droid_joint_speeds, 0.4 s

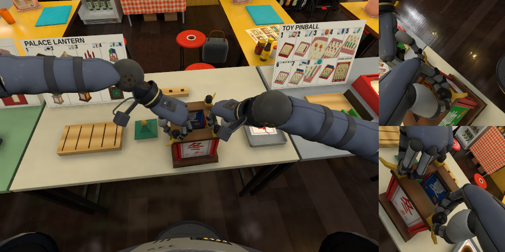R joints 53 48 -67 132 43 -74 44, 429 -89 219, 0 1 -100, 83 56 1, 17, tips 14 32 124, 23 64 125, 6 65 126, -10 43 56, -22 42 51. L joints 91 39 -106 111 109 -45 -42, 412 42 219, 1 1 -100, 20 98 1, 17, tips 14 -29 124, 23 -60 126, 6 -63 125, -10 -43 56, -22 -42 51. Torso joints 795. Base. Head 0 56. Camera 121 1 694, 56 0 -83, 0 -100 0

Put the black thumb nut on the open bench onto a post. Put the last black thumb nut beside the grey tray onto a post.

[-0.16, -0.72, 0.04, -0.01, -0.80, -1.61, 1.58, 0.97, 0.001, -0.010, 0.001, 0.000, 0.008, 0.003, 0.001, 0.007, 0.002, 0.000, 0.000, 0.000, 0.000, 0.000, 0.000, -0.20, -0.46, 0.33, -0.66, 0.52, -1.26, -1.80, 0.98, 0.001, 0.012, 0.003, 0.001, -0.006, 0.003, 0.000, -0.005, 0.001, 0.000, 0.000, 0.000, 0.000, 0.000, 0.000, -0.011, 0.000, 0.000, 0.000, 0.00, 0.00]
